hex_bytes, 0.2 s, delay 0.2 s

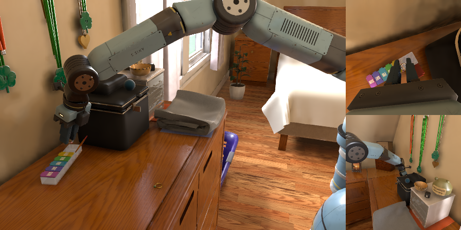R -322 410 783, -35 92 16, 43 0 90, 18. Camera 1250, 0 40 92, 100 0 0

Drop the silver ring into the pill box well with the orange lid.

7DC7F985F800800800E43
